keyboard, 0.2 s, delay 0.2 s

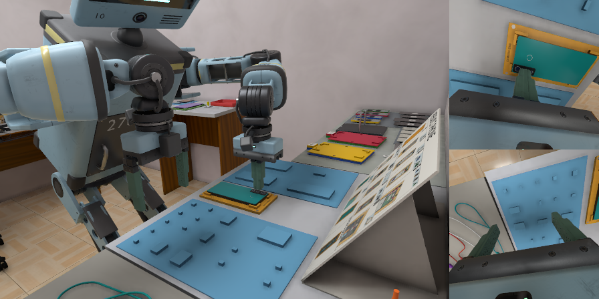R -127 233 492, 0 100 0, 58 0 82, 100. L 70 308 665, 1 100 2, -82 0 57, 0. Base. Camera 1098, -2 31 95, 100 5 0

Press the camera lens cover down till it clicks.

L> d3 r19 w14 z59
